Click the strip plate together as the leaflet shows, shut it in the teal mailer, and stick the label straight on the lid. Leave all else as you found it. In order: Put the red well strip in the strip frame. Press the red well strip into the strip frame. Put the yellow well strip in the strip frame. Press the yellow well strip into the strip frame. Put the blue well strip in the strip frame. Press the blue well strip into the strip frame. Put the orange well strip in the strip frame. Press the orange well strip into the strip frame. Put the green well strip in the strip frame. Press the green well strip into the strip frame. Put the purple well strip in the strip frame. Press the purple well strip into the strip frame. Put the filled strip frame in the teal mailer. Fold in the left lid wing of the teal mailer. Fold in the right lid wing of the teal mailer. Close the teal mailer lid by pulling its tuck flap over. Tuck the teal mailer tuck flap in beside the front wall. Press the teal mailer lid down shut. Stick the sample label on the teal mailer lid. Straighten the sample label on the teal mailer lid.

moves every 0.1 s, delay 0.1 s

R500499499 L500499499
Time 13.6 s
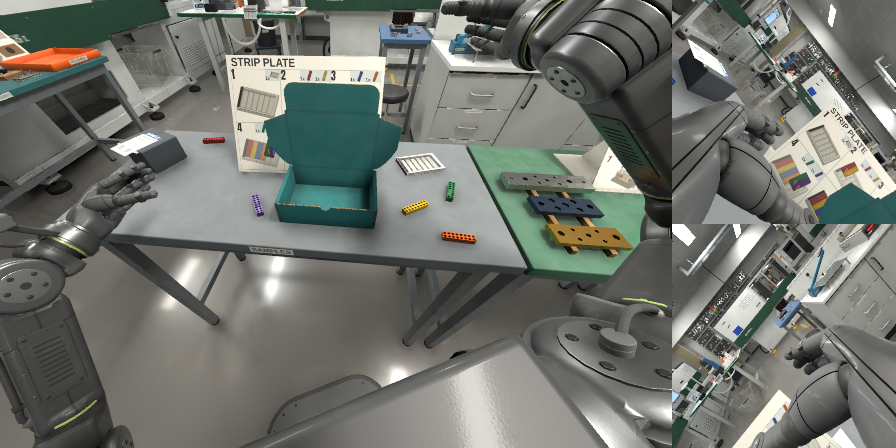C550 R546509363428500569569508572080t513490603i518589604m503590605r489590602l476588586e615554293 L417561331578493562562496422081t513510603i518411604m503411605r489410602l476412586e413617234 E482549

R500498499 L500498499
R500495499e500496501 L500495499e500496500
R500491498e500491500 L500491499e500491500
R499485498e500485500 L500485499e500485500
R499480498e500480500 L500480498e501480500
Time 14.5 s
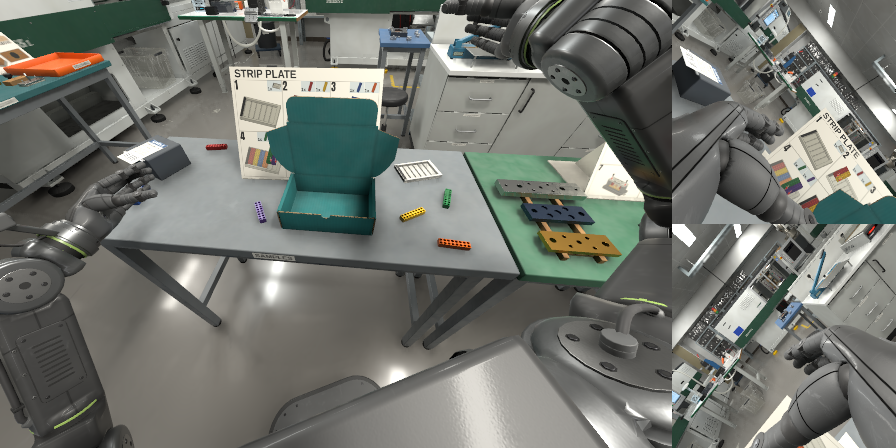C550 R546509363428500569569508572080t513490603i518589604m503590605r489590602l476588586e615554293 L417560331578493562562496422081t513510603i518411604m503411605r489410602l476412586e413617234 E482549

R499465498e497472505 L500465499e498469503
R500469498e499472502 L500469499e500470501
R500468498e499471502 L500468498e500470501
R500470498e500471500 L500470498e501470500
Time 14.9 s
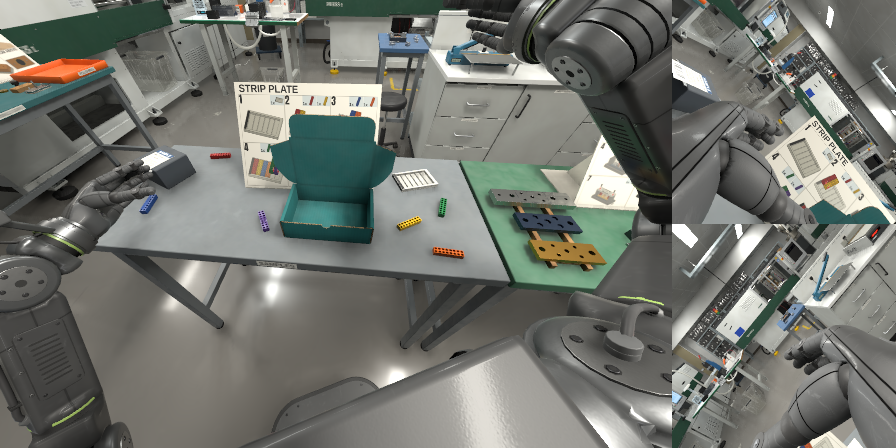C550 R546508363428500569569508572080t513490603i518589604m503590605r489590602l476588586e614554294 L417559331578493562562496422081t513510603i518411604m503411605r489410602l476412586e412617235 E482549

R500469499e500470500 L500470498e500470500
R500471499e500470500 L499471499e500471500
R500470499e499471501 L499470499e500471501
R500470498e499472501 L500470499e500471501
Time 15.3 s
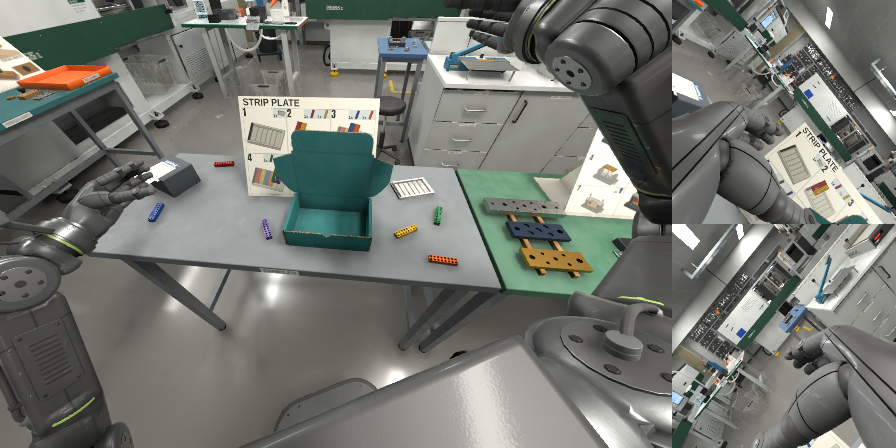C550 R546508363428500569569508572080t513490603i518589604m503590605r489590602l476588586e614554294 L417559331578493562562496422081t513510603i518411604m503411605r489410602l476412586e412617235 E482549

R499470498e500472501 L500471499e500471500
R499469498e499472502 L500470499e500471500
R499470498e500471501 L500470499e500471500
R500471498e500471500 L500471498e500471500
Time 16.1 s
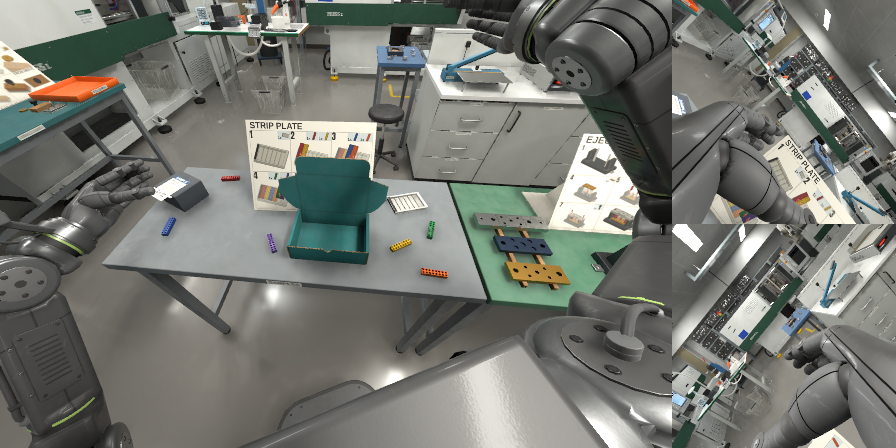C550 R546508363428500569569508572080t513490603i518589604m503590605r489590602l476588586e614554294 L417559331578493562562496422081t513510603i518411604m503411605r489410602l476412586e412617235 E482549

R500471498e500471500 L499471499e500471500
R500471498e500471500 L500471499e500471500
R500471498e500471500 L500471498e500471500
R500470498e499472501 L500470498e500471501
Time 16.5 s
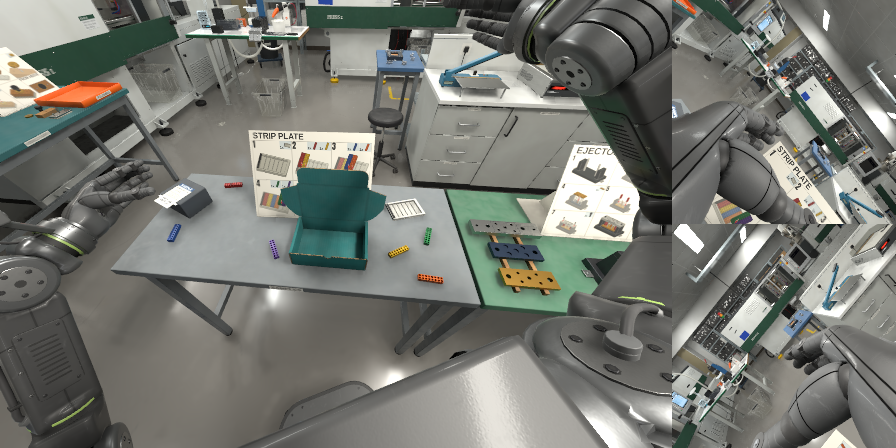C550 R546508363428500569569508572080t513490603i518589604m503590605r489590602l476588586e614554294 L417559331578493562562496422081t513510603i518411604m503411605r489410602l476412586e412617235 E482549

R499470499e499472502 L500470498e500471501
R499470499e499472501 L500471499e500471501
R499471498e499472501 L500471499e500471500
R500470498e500472500 L500470499e500471500
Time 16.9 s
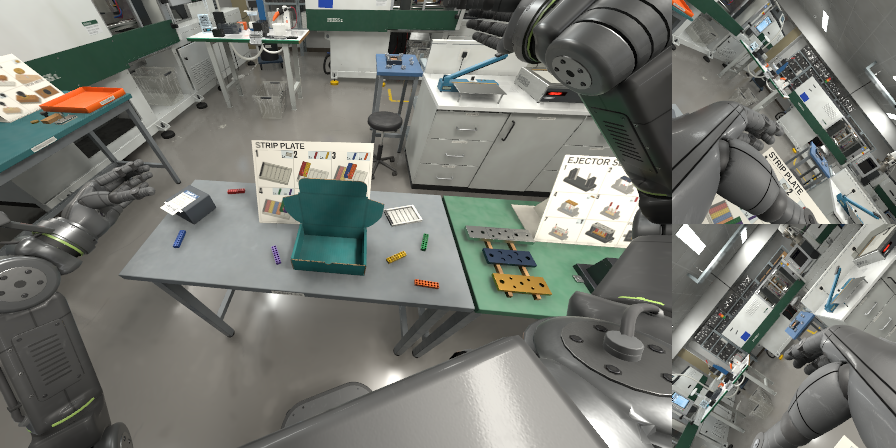C550 R546508363428500569569508572080t513490603i518589604m503590605r489590602l476588586e614554294 L417559331578493562562496422081t513510603i518411604m503411605r489410602l476412586e412617235 E482549

R500471498e501471499 L499471498e501471500
R500474498e502470496 L499474498e502472498
R500479498e504471494 L500479498e503475497
R500484498e503478495 L500484499e502481498
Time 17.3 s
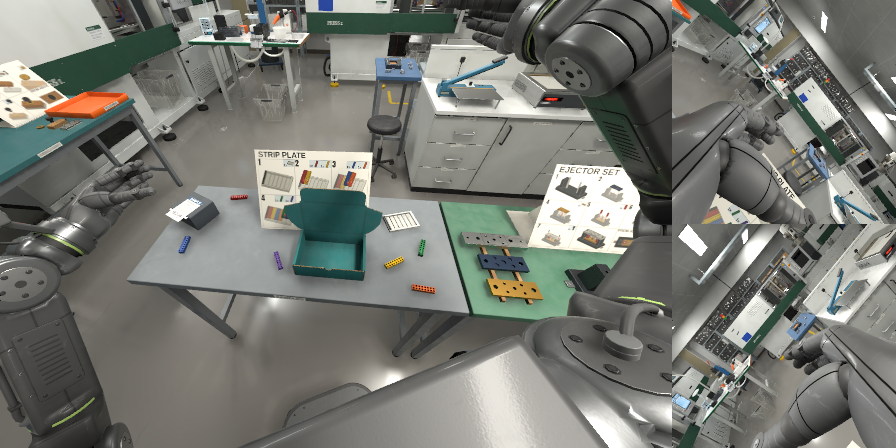C550 R546508363428500569569508572080t513490603i518589604m503590605r489590602l476588586e614554294 L417560331578493562562496422081t513510603i518411604m503411605r489410602l476412586e413617235 E482549

Re501488498
hold
R500497499
hold
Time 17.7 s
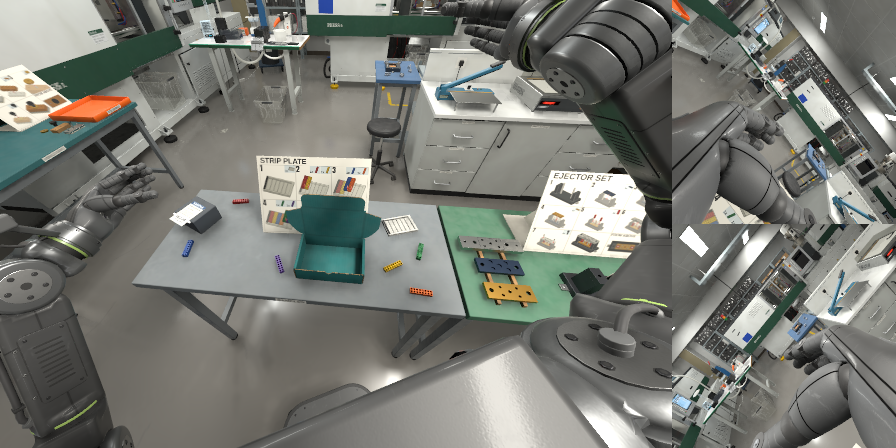C550 R546510363428500569569508572080t513490603i518589604m503590605r489590602l476588586e615554292 L417561331578493562562496422081t513510603i518411604m503411605r489410602l476412586e413617234 E482549

hold
hold
hold
L502498499500500501500
L508495501500502505500e492495503
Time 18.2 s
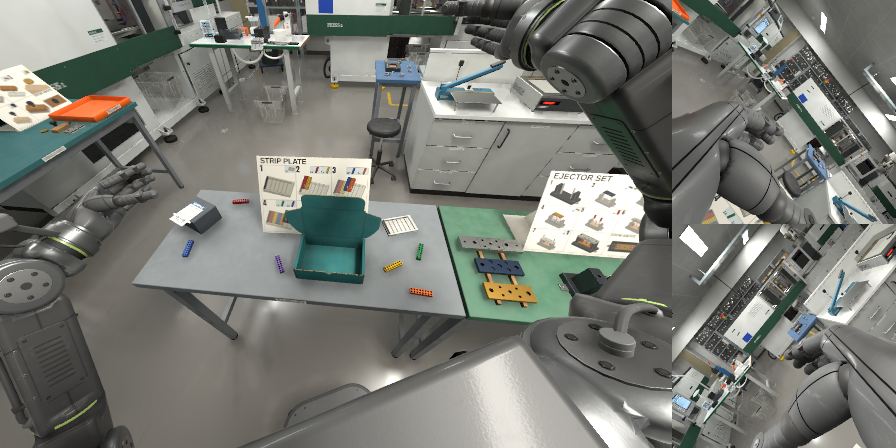C550 R546509363428500569569508572080t513490603i518589604m503590605r489590602l476588586e615554293 L417561331578493562562496422081t513510603i518411604m503411605r489410602l476412586e413617234 E482549

L519491505500505511500e481488507
L531487509500508520500e468477510
L542488511499510529500e456466512
L547494510498510537500e446453512
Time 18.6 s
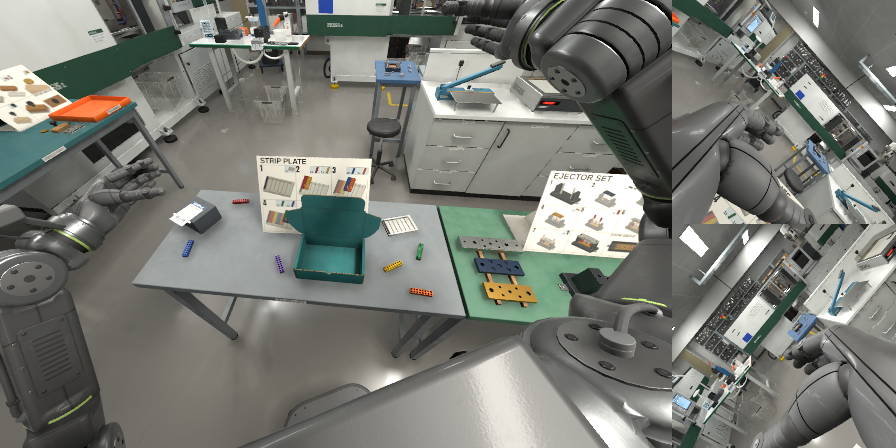C550 R546509363428500569569508572080t513490603i518589604m503590605r489590602l476588586e615554293 L422559332581500559559501419081t513510603i518411604m503411605r489410602l476412586e409615236 E482549

L546506507496510544500e439441507
L534521502494508548500e436430500
L515535496492505551500e438421490
L490546489489501551500e444416479
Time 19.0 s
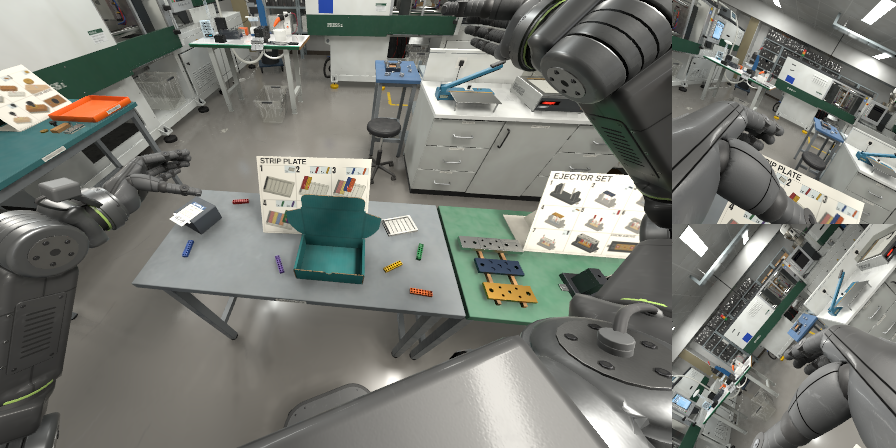C550 R546509363428500569569508572080t513490603i518589604m503590605r489590602l476588586e615554292 L436561335579536550546521413081t513510603i518411604m503411605r489410602l476412586e392599238 E482549

L464552482487497549500e453415468
L442552475486493545500e464420459
L428547468486490539500e474429451
L424540463487488532500e484441449
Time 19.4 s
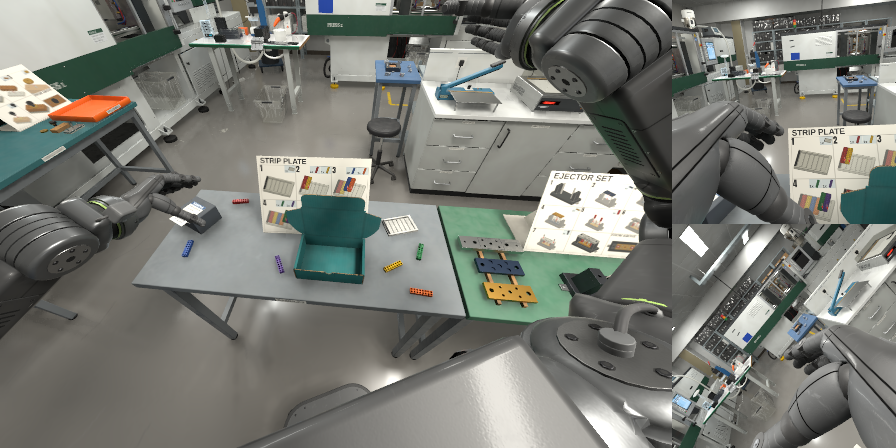C550 R546509363428500569569508572080t513490603i518589604m503590605r489590602l476588586e615554292 L430577332549576544532531410081t513510603i518411604m503411605r489410602l476412586e376574231 E482549

L429532462489488525500e492453453
L441524465491489518500e497466460
L457516473493492512500
L474510482
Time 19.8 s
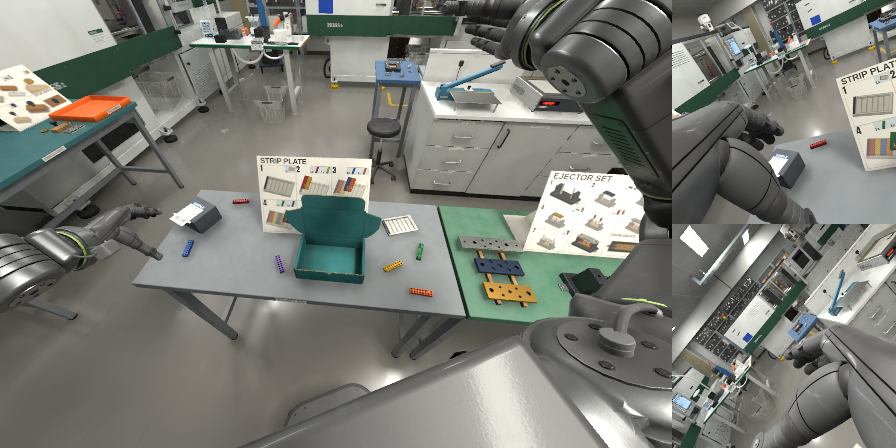C550 R546509363428500569569508572080t513490603i518589604m503590605r489590602l476588586e615554293 L407589321518591538534530411081t513510603i518411604m503411605r489410602l476412586e373558216 E482549

hold
L495501496
hold
hold
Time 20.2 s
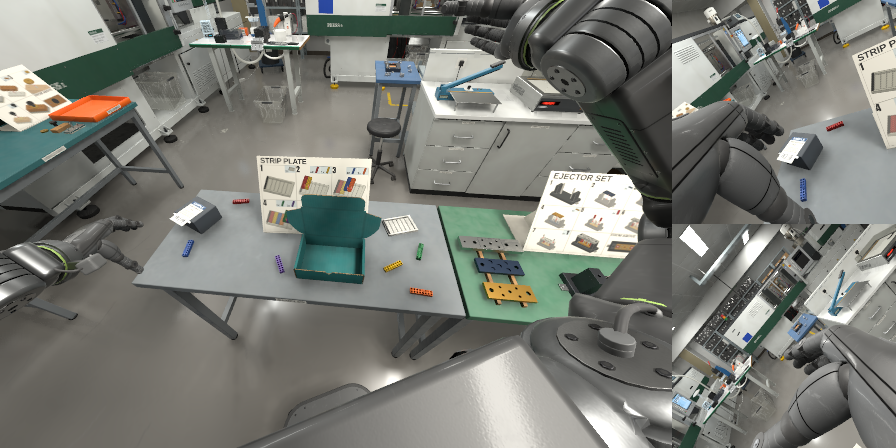C550 R546509363428500569569508572080t513490603i518589604m503590605r489590602l476588586e615554293 L400591317512593535536529411081t513510603i518411604m503411605r489410602l476412586e373555211 E482549

hold
hold
hold
L501499498
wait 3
R500500499
R497506501500499496500
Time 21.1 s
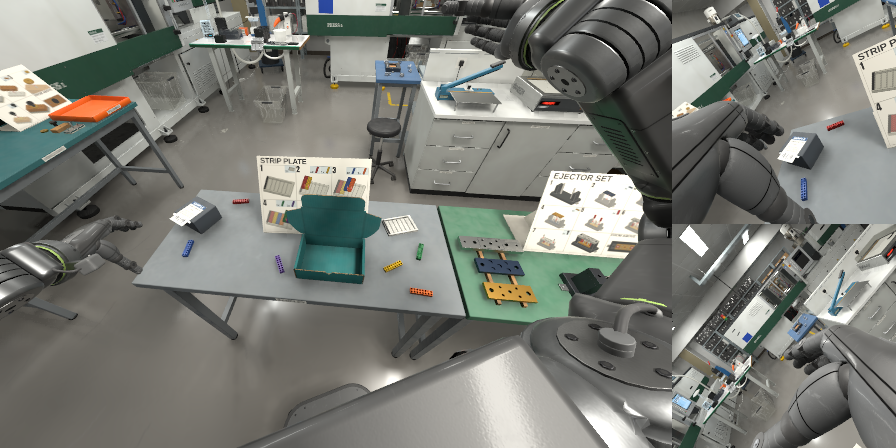C550 R546509363428500569569508572080t513490603i518589604m503590605r489590602l476588586e615554293 L400591317512593534536528411081t513510603i518411604m503411605r489410602l476412586e373555211 E482549

R490519505498496487500e500499500
R480540511496492474500e500499500
R471565515494487459500e501499500
R465590515494481447500e500500500
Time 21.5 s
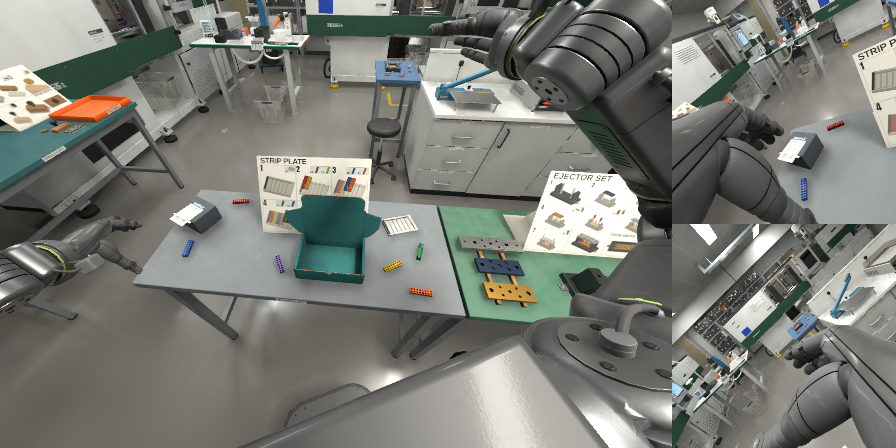C550 R542516365426513566566499575080t513490603i518589604m503590605r489590602l476588586e615554293 L400591317512593535536528411081t513510603i518411604m503411605r489410602l476412586e373555211 E482549

R465610511493475439500e501502500
R470624503494470435500e501502499
R478629494494466436500e501503499
R487624485495464442500e501503498
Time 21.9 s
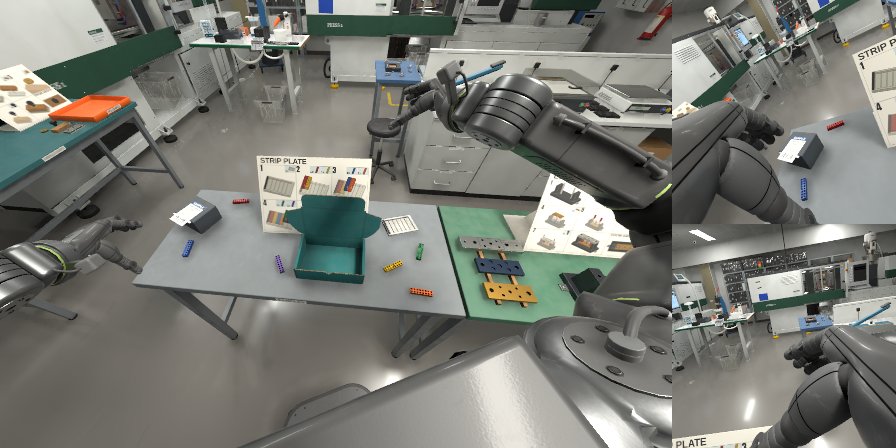C550 R532551368436561546536471589080t513490603i518589604m503590605r489590602l476588586e615554293 L400591317512593534536528411081t513510603i518411604m503411605r489410602l476412586e373555211 E482549

R494610479495466450500e501503499
R500589477496470461500
R502562481497478473500
R503536487
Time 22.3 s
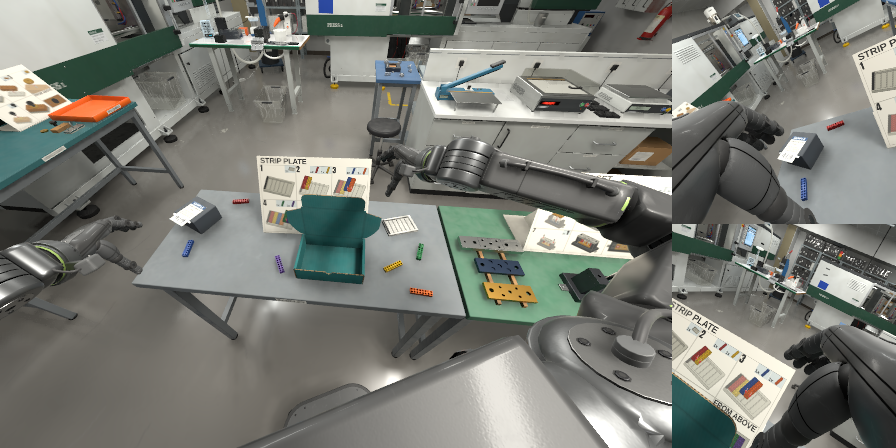C550 R530585362464590525487469594080t513490603i518589604m503590605r489590602l476588586e616555292 L400591317512593534536528411081t513510603i518411604m503411605r489410602l476412586e373555211 E482549

R502517493499493493500
hold
hold
hold
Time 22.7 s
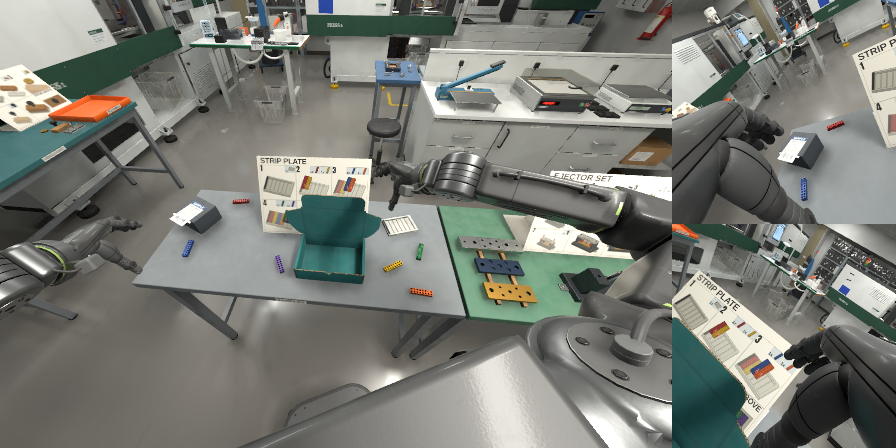C550 R531591360470593521476471593080t513490603i518589604m503590605r489590602l476588586e616556292 L400591317512593534536528411081t513510603i518411604m503411605r489410602l476412586e373555211 E482549

hold
hold
hold
R500499498
hold
R500498498
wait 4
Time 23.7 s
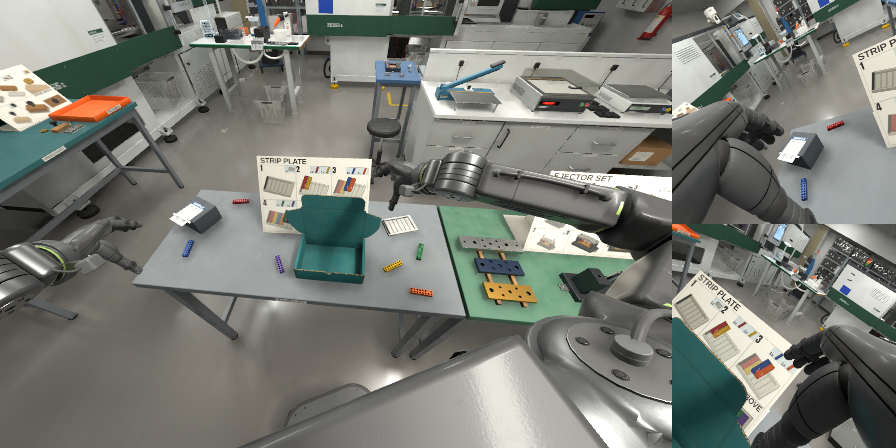C550 R531591360470593521476472593080t513490603i518589604m503590605r489590602l476588586e616556291 L400591317512593534536528411081t513510603i518411604m503411605r489410602l476412586e373555211 E482549

B502503497
B507509490
B513516481
R497500500 B520523473
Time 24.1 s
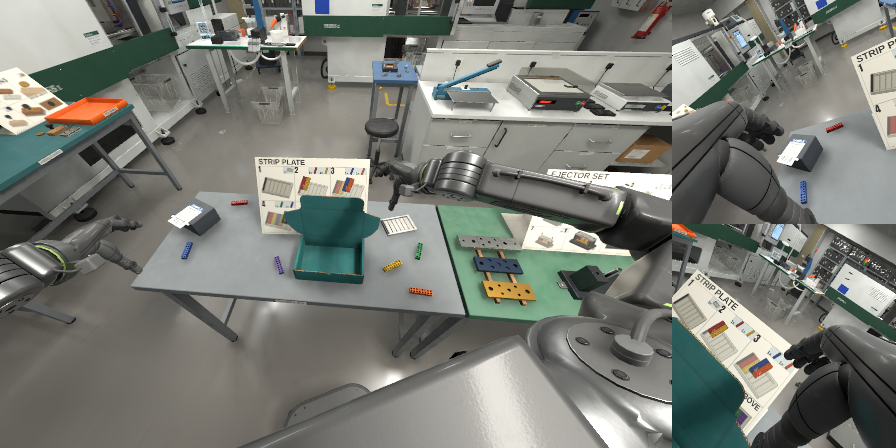C550 R530591360470593521476471593080t513490603i518589604m503590605r489590602l476588586e615556293 L400591317511593535536529411081t513510603i518411604m503411605r489410602l476412586e372555210 E482549

B525530465
B531537458
B535542451
B540546446
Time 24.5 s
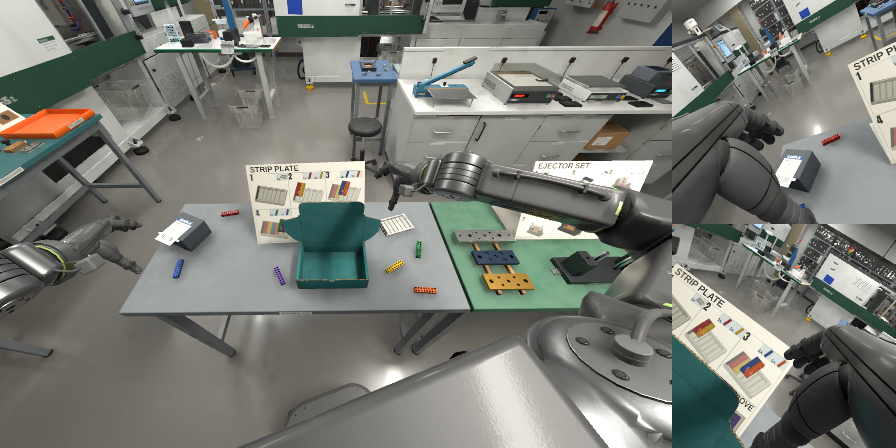C550 R531591360470593521476471593080t513490603i518589604m503590605r489590602l476588586e617556293 L400591317511593535536529411081t513510603i518411604m503411605r489410602l476412586e375555208 E482549

B543549441
B546552438
B547553436
B548554436
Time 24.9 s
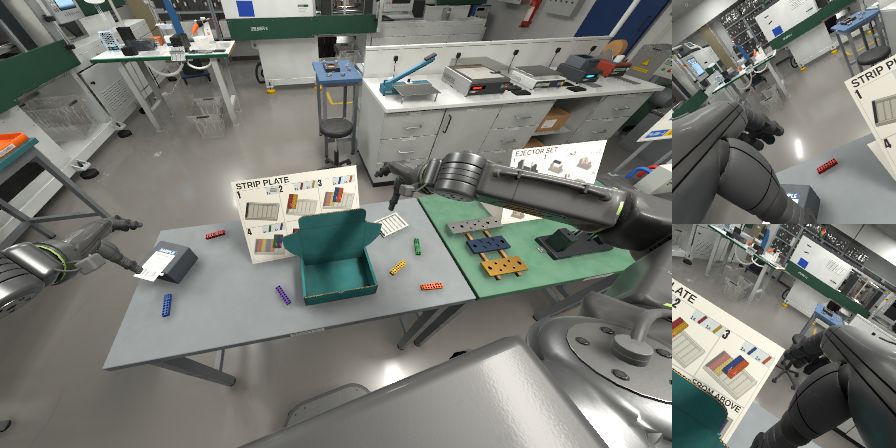C550 R531591360470593521476471593080t513490603i518589604m503590605r489590602l476588586e618556293 L400591317512593535536529411081t513510603i518411604m503411605r489410602l476412586e376555207 E482549

B547554437
B546553438
B543550441
B540546445
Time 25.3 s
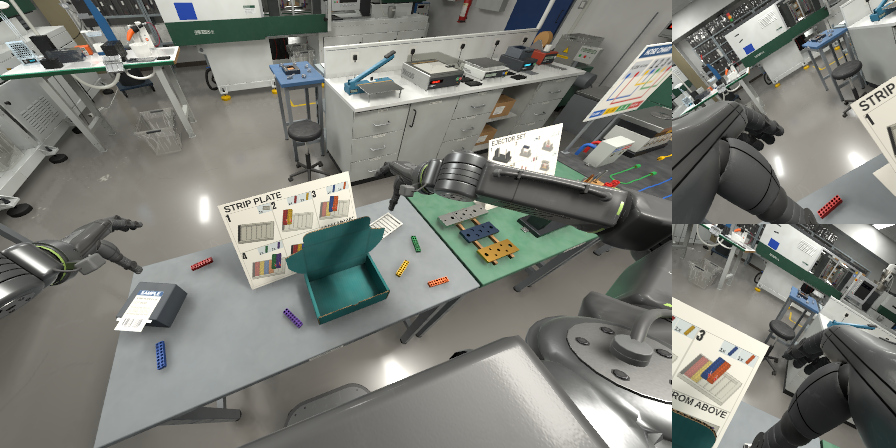C550 R531591360470593521476472593080t513490603i518589604m503590605r489590602l476588586e618556293 L400591317512593534536528411081t513510603i518411604m503411605r489410602l476412586e377555207 E482549

B536542450
B532537456
B527532463
B521525471
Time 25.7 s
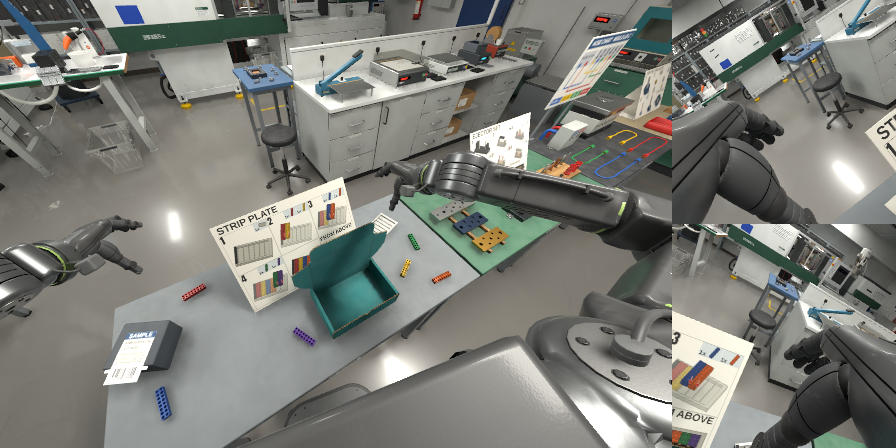C550 R531591360470593521476472593080t513490603i518589604m503590605r489590602l476588586e618556292 L401591317512593534536528411081t513510603i518411604m503411605r489410602l476412586e376555208 E482549

B515518479
B508510488
hold
hold
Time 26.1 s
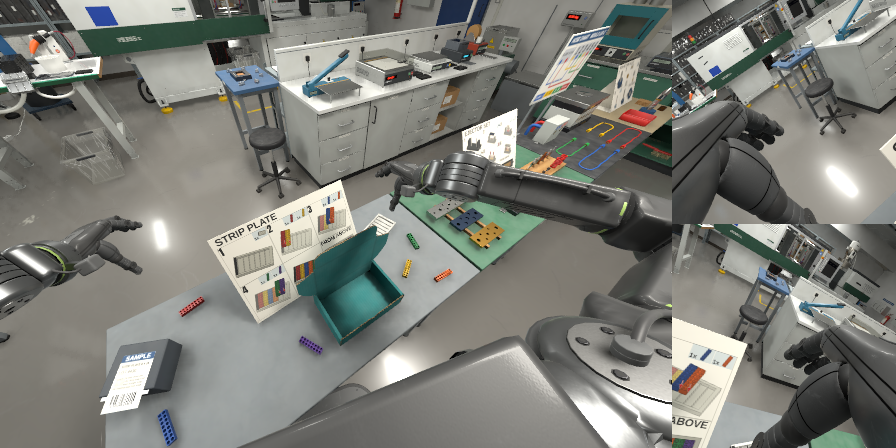C550 R532591359471593521476472593080t513490603i518589604m503590605r489590602l476588586e618555290 L401591316512593534536528411081t513510603i518411604m503411605r489410602l476412586e374554210 E482549

hold
hold
hold
hold
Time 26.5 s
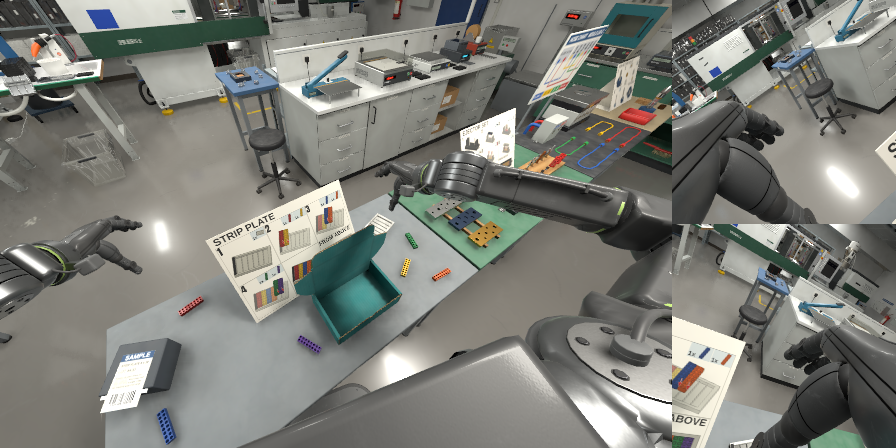C550 R531591360470593521476471593080t513490603i518589604m503590605r489590602l476588586e615556292 L400591317511593535536529411081t513510603i518411604m503411605r489410602l476412586e372555211 E482549

hold
hold
hold
hold
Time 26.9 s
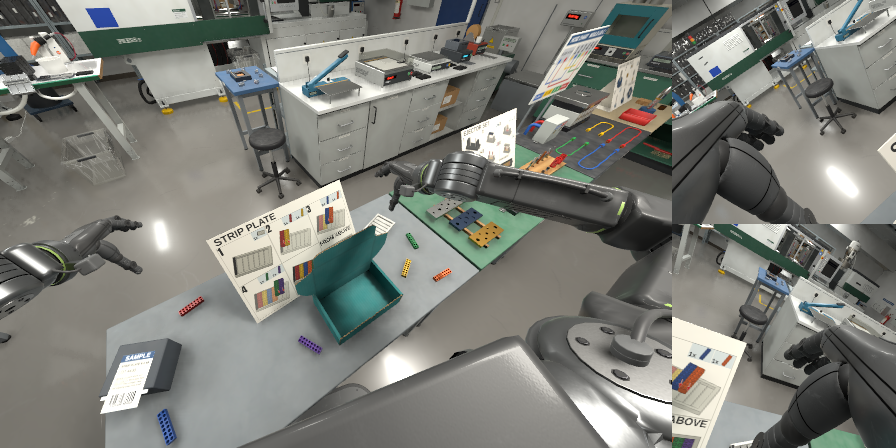C550 R531591360470593521476472593080t513490603i518589604m503590605r489590602l476588586e616556291 L400591317512593534536528411081t513510603i518411604m503411605r489410602l476412586e373555211 E482549

hold
hold
E506500
E527501
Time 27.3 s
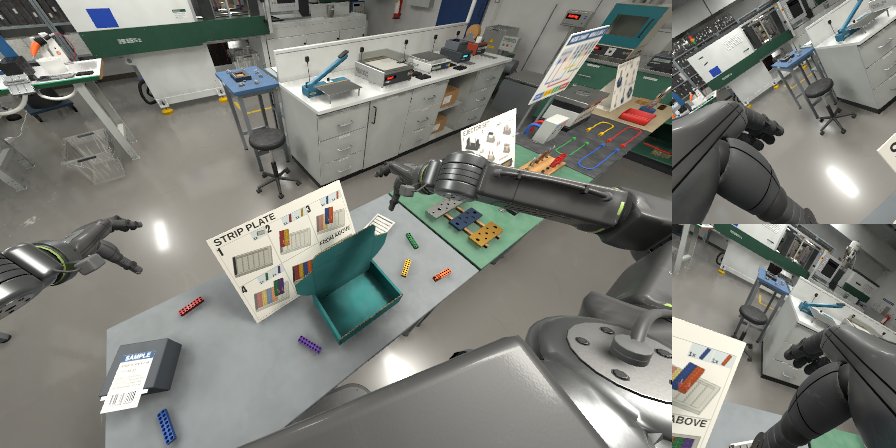C550 R531591360470593521476472593080t513490603i518589604m503590605r489590602l476588586e616556291 L400591317512593534536528411081t513510603i518411604m503411605r489410602l476412586e373555211 E482549

E559501
E589502
E604502
E598502
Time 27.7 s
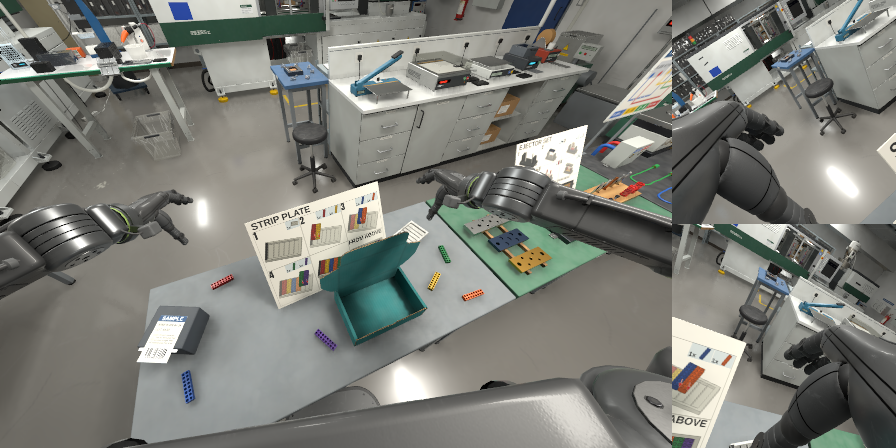C550 R561591349476593527499472596080t513490603i518589604m503590605r489590602l476588586e627556262 L423591339520593531513528405081t513510603i518411604m503411605r489410602l476412586e371555243 E496550

E570502
hold
hold
hold
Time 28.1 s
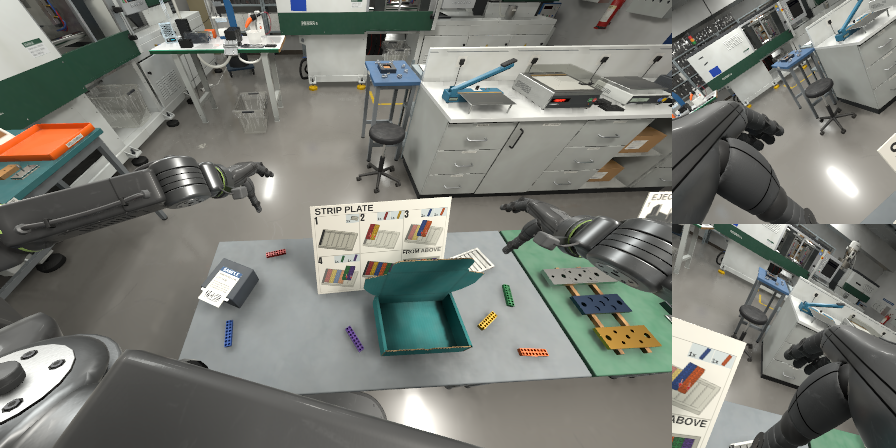C550 R592591326485593533527472592080t513490603i518589604m503590605r489590602l476588586e630555224 L457591356528593524485528405081t513510603i518411604m503411605r489410602l476412586e380554280 E513550

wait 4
Lm500502500
Li498500500m500517498r500511501l500503502
Li496500500m500540486r500539494l501520506
Li496500500m501548466r501552474l505547495
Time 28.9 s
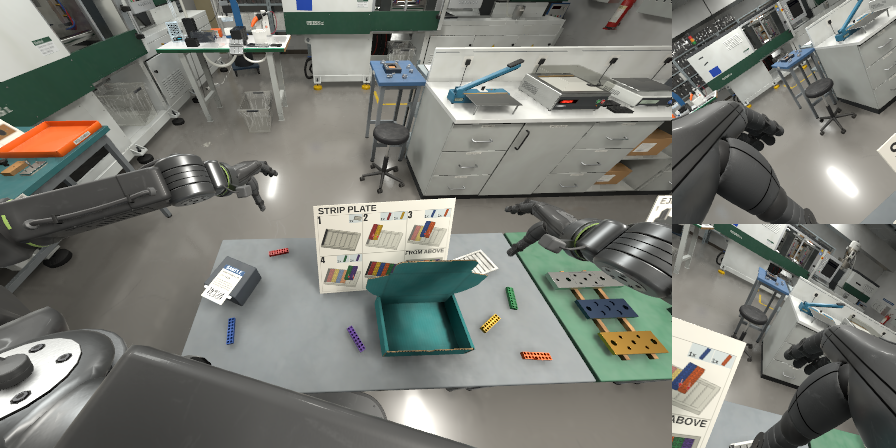C550 R593591326486593533528472592080t513490603i518589604m503590605r489590602l476588586e629555223 L458591357528593523484528405081t513510603i517411604m503415605r489412602l476413586e380554281 E514550

Li497500500m502534461r502541458l506551471
Lm502514472r502519461l504533461
Lr500504478l501509472
Lm500500496r501501492l500500489
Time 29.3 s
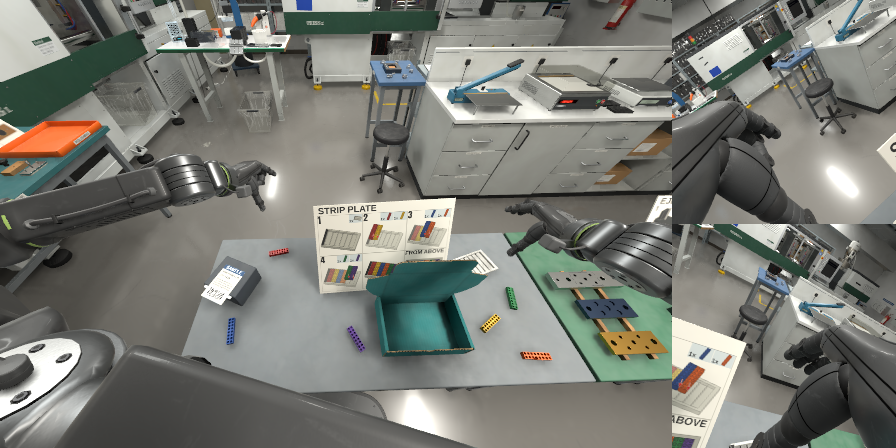C550 R593591326486593533528472592080t513490603i518589604m503590605r489590602l476588586e629555223 L458591357528593523484528405061t513510603i513411604m505463566r491466564l482468564e380554281 E514550

Lr500500498
L499505499500503501500r500500499l501500498
L498512500500507503500
L496523502499513505500r500500499
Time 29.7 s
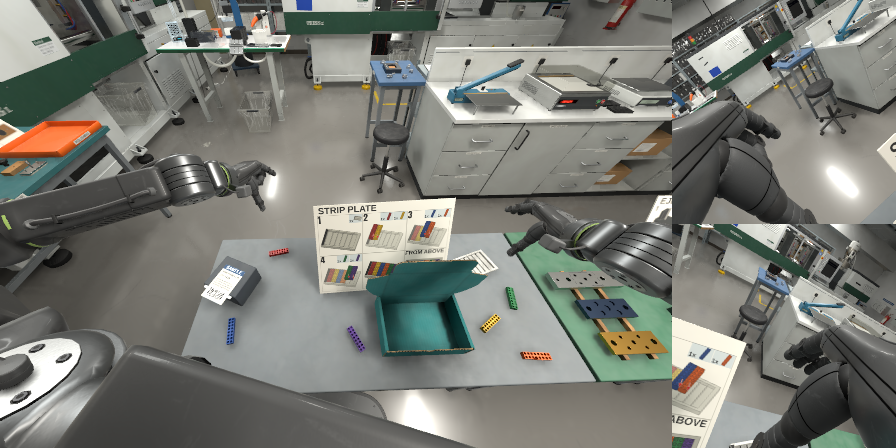C550 R593591326486593533528472592080t513490603i518589604m503590605r489590602l476588586e629555223 L458591357528593523484528406061t513511603i513411604m505463562r492466556l482468553e380554281 E514550

L495532503499518507500l500500498
L494538504499522509500
L493541504499524509500
L493542504499524509500
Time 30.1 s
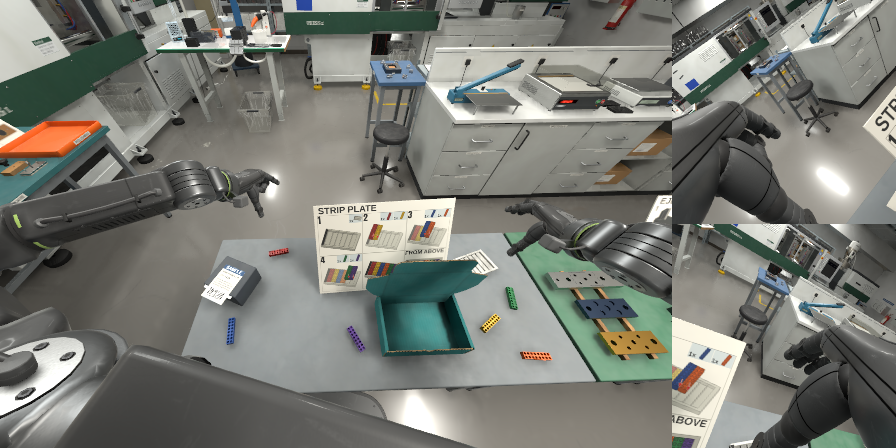C550 R593591326486593533528472592080t513490603i518589604m503590605r489590602l476588586e629555223 L457600358525595518467526409061t513511603i513411604m505463562r492466555l482468551e380556281 E514550

L493542504500524509500
L493542504500524510500
L493542504501524510500
L494542504502525510500
